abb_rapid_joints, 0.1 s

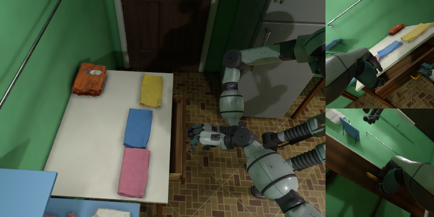R joints 84 25 -116 100 -47 -96 118, 680 17 699, 86 1 -52, 51 1 86, 0, tips 22 48 152, 31 65 153, 6 64 153. L joints 101 67 -89 133 24 -60 75, 656 198 900, 25 -5 -97, -96 15 -26, 25, tips 21 -36 154, 29 -81 155, 6 -80 155. Torso joints 416. Base. Camera 817 755 1963, 3 -59 -81, -100 -7 1
T_ROB_R: MoveAbsJ [84.2,24.9,-116.3,100.0,-47.4,-96.4,117.8], vmax, fine, tool0;
T_ROB_R: g_MoveTo 0.0;
T_ROB_R: Set_thumb [21.7,48.0,151.8];
T_ROB_R: Set_index [30.7,64.9,153.3];
T_ROB_R: Set_middle [5.7,63.8,153.0];
T_ROB_L: MoveAbsJ [100.6,66.6,-89.2,132.6,23.8,-60.4,75.3], vmax, fine, tool0;
T_ROB_L: g_MoveTo 24.6;
T_ROB_L: Set_thumb [21.2,-35.6,153.6];
T_ROB_L: Set_index [29.4,-80.7,155.1];
T_ROB_L: Set_middle [5.7,-80.4,154.7];
Set_torso [416.5];
Set_base [0.0,0.0,0.0];

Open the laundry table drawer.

T_ROB_R: MoveAbsJ [83.4,25.2,-116.5,101.9,-48.6,-98.0,116.5], vmax, fine, tool0;
T_ROB_R: Set_thumb [24.4,70.0,143.1];
T_ROB_R: Set_index [29.2,50.8,147.0];
T_ROB_R: Set_middle [6.2,58.4,150.0];
T_ROB_L: MoveAbsJ [100.5,66.6,-89.2,132.7,23.8,-60.5,75.3], vmax, fine, tool0;
T_ROB_L: Set_thumb [21.2,-35.7,153.6];
T_ROB_L: Set_index [29.3,-80.1,155.2];
T_ROB_L: Set_middle [5.7,-80.3,154.7];
